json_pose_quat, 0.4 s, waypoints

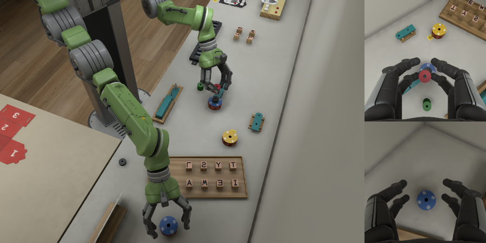R 799 -328 77, 58 -31 -75, -47 -88 0, 73, tips 18 -45 147, 18 44 147, -18 44 147, -18 -44 147. L 558 131 105, 54 -11 -83, -22 -98 -1, 21, tips 18 19 146, 18 -18 146, -18 -20 147, -18 19 146. Base. Camera 961 -431 874, -41 38 -83, 68 73 0
{"right": {"position": [0.799, -0.328, 0.077], "rotation": [0.087, 0.907, -0.227, 0.344], "gripper": 0.073, "thumb": [0.018, -0.045, 0.147], "index": [0.018, 0.044, 0.147], "middle": [-0.018, 0.044, 0.147], "ring": [-0.018, -0.044, 0.147]}, "left": {"position": [0.558, 0.131, 0.105], "rotation": [0.027, 0.951, -0.105, 0.289], "gripper": 0.021, "thumb": [0.018, 0.019, 0.146], "index": [0.018, -0.018, 0.146], "middle": [-0.018, -0.020, 0.147], "ring": [-0.018, 0.019, 0.146]}, "base": [0.000, 0.000, 0.000]}

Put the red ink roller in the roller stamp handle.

{"right": {"index": [0.018, 0.045, 0.147], "middle": [-0.018, 0.045, 0.147], "ring": [-0.018, -0.045, 0.147]}, "left": {"position": [0.488, 0.074, 0.106], "rotation": [0.081, 0.923, -0.248, 0.281], "index": [0.018, -0.019, 0.146], "middle": [-0.018, -0.016, 0.146], "ring": [-0.018, 0.016, 0.145]}}
